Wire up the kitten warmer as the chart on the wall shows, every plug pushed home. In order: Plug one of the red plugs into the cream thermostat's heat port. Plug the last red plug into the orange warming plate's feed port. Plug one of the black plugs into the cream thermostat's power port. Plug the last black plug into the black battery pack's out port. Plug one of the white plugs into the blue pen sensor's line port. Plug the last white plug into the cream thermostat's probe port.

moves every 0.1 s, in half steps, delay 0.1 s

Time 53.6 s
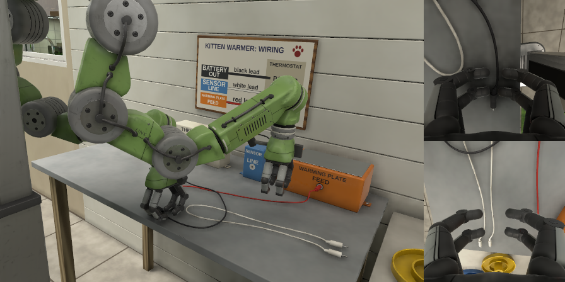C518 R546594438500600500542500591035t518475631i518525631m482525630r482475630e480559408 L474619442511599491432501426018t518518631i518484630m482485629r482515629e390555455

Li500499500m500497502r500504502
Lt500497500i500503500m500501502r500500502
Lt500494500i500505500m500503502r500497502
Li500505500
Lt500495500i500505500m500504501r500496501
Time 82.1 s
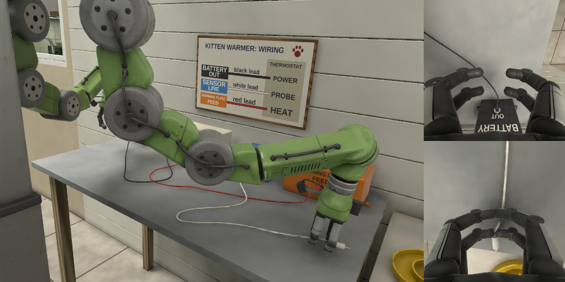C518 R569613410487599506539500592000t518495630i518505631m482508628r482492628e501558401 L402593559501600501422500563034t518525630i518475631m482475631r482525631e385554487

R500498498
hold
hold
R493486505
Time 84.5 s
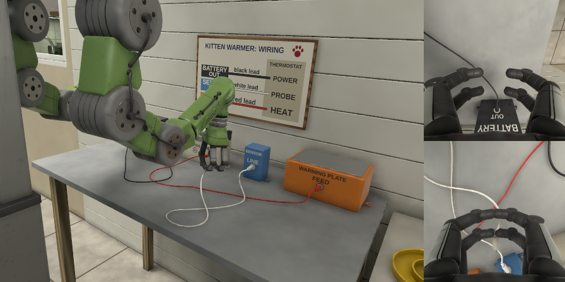C518 R501601485492600495456501590000t518495630i518505631m482508628r482492628e471559423 L401593559501600501422500563034t518525630i518475631m482475631r482525631e385554487

R410498581502468500500
R410498583502468500500
R414500582504468499500
R427504577504470499500
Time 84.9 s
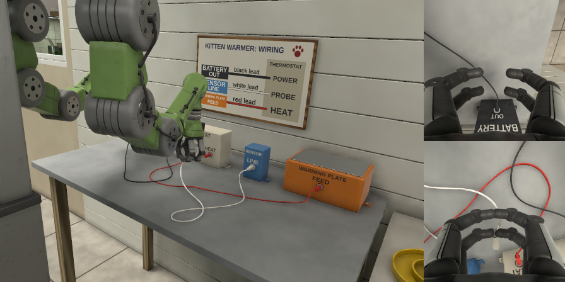C518 R481601503495600494436501577000t518495630i518505631m482508628r482492628e467558434 L402593559501600501422500563034t518525630i518475631m482475631r482525631e385554487

R443510572504476501500
R470518567504484501500
R497526560504490501500
R516526550
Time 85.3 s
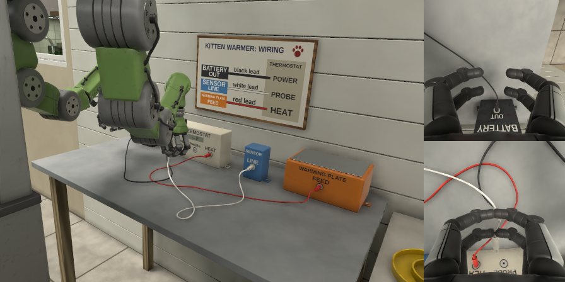C518 R469604519496600494423501564000t518495630i518505631m482508628r482492628e463556447 L401593559501600501422500563034t518525630i518475631m482475631r482525631e385554487

R524522538
R523512524502500500500
R517504513
R509500504
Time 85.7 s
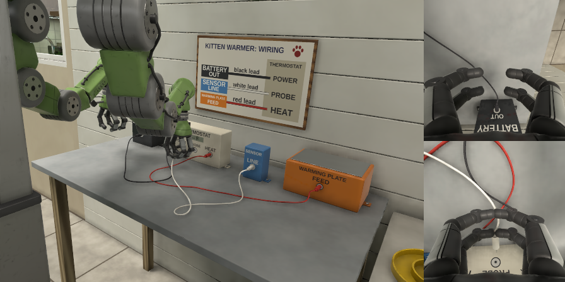C518 R472608528496600494422501562000t518495630i518505631m482508628r482492628e465552455 L402593559501600501422500563034t518525630i518475631m482475631r482525631e385554487

hold
hold
hold
hold
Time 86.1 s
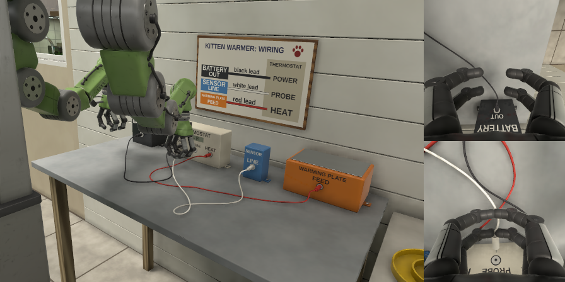C518 R473609529496600495422500562000t518495630i518505631m482508628r482492628e466552456 L401593559501600501422500563034t518525630i518475631m482475631r482525631e385554487

hold
R502498498
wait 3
R504498501
R510498508
R514498511
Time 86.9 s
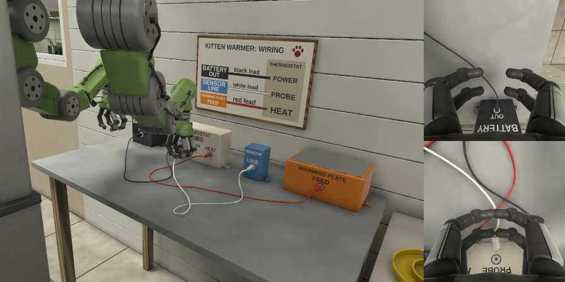C518 R474609530496600494422500562000t518495630i518505631m482508628r482492628e466552456 L401593559501600501422500563034t518525630i518475631m482475631r482525631e385554487

R517496513502500502500
R517498513
R513498514
R511496514
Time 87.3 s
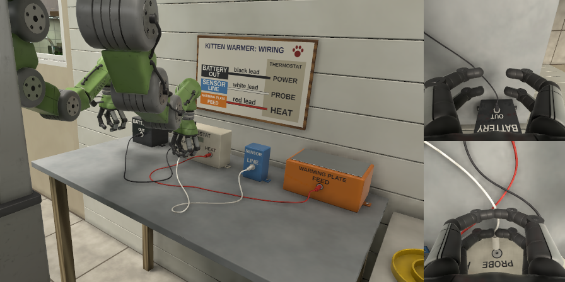C518 R477609533495600495422500562000t518495630i518505631m482508628r482492628e468549459 L401593559501600501422500563034t518525630i518475631m482475631r482525631e385554487

R510496510
R510496510
R510498508
R510498508
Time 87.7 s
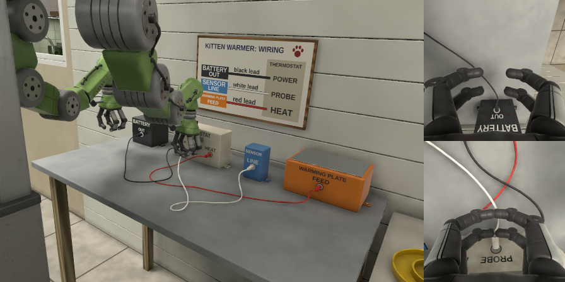C518 R478609535495600495422500562000t518495630i518505631m482508628r482492628e469546462 L401593559501600501422500563034t518525630i518475631m482475631r482525631e385554487

R510494510
R512492510
R514492511
hold
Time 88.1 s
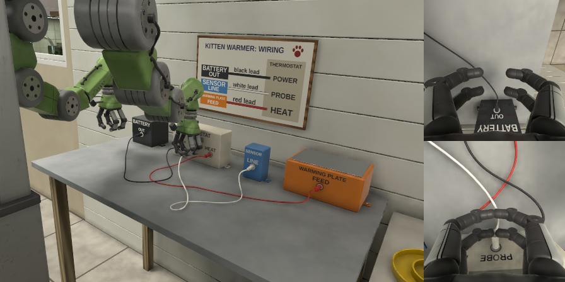C518 R479608536495600495422499562000t518495630i518505631m482508628r482492628e469545463 L401593559501600501422500563034t518525630i518475631m482475631r482525631e385554487

R510494508
R512492512
R513492514
R515492513
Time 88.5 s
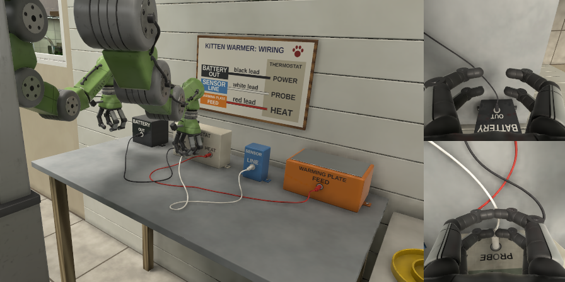C518 R479609537495600495422499562000t518495630i518505631m482508628r482492628e470544464 L401593559501600501422500563034t518525630i518475631m482475631r482525631e385554487

hold
R515492515
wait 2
R504496501500500500500t500516488m500480486
R506492501502500498500t500508492i500484487m500488492r500512492
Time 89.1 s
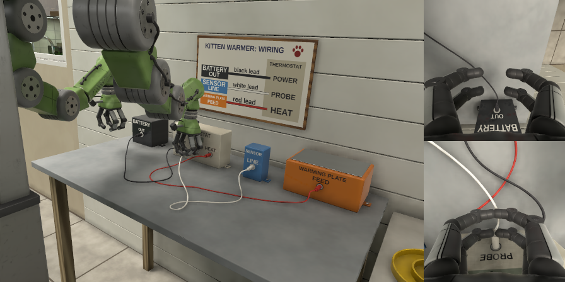C518 R479609537495600495422499562000t518495630i518505631m482508628r482492628e470544465 L401593559501600501422500563034t518525630i518475631m482475631r482525631e385554487

Rt500493498i500504496m500504499r500496499
Rt500482501i500519499m500515502r500484502
R507492503t500481503i500521501m500518502r500482502
R504494499m500517502r500483502
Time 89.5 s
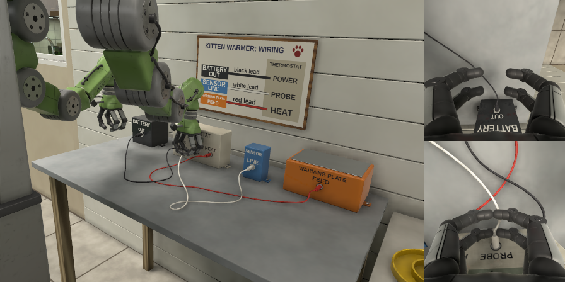C518 R480608537496600496422500562003t518489629i518508628m482513629r482488628e469545463 L401593560501600500422500563034t518525630i518475631m482475631r482525631e385554487

R499492494t500494501i500508501m500507501r500493501
R496482491m500501500r500499500
R488468480t500500499
R479454465
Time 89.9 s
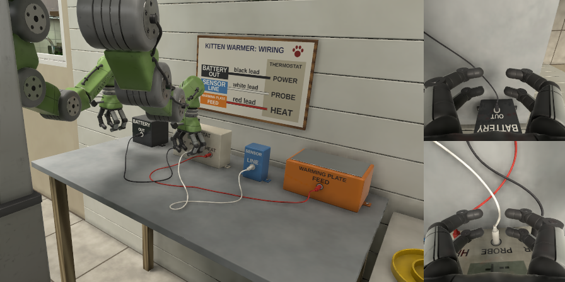C518 R480606537496600495422500562034t518475632i518525631m482527631r482474630e469545463 L402593560501600500423500563034t518525630i518475631m482475631r482525631e385554487

R465442448r500501500
R452436430500500500500t500500499
R441436418502500498500
R439440414503500495500
